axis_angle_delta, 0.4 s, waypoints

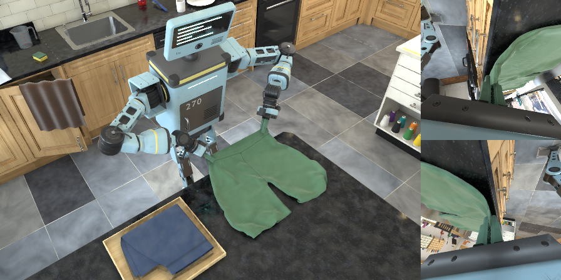R 331 -126 1005, 34 55 -76, -91 0 -41, 3. L 333 202 1009, 33 -57 -75, 91 -2 41, 3. Base. Camera 1286 -764 2229, -60 40 -69, 59 81 -4

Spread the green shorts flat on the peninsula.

right position: 0.1 -0.1 -0.1; rotation: 0.99 0.09 -0.06 0.4; gripper: 0.3
left position: 0.2 0.1 -0.1; rotation: 0.40 0.85 0.34 0.9; gripper: 0.0
base: -0.8 0.0 0.0
